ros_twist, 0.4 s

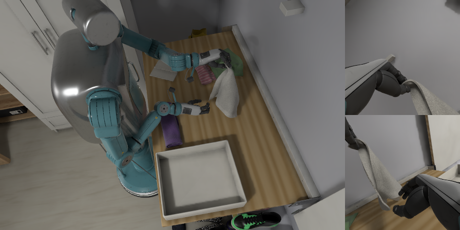R 433 -55 948, 68 54 -49, 64 -77 4, 29, tips 15 25 124, 21 69 125, 4 69 125. L 555 -11 1141, 76 -9 -64, -64 1 -76, 0, tips 16 -37 125, 23 -51 126, 5 -48 125. Base. Camera 252 -715 1915, 2 55 -84, 98 -19 -11

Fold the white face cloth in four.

right_twist: {linear: {x: 0.041, y: 0.056, z: -0.029}, angular: {x: 0.14, y: -0.13, z: 0.04}}
right_gripper: {position: 0.029}
right_thumb: {thumb_x: 0.000, thumb_y: 0.000, thumb_z: 0.000}
right_index: {index_x: 0.000, index_y: 0.000, index_z: 0.000}
right_middle: {middle_x: 0.000, middle_y: 0.000, middle_z: 0.000}
left_twist: {linear: {x: 0.000, y: 0.000, z: 0.000}, angular: {x: 0.00, y: 0.00, z: 0.00}}
left_gripper: {position: 0.000}
left_thumb: {thumb_x: 0.000, thumb_y: 0.000, thumb_z: 0.000}
left_index: {index_x: 0.000, index_y: 0.000, index_z: 0.000}
left_middle: {middle_x: 0.000, middle_y: 0.000, middle_z: 0.000}
cmd_vel: {linear: {x: 0.000, y: 0.000}, angular: {z: 0.000}}
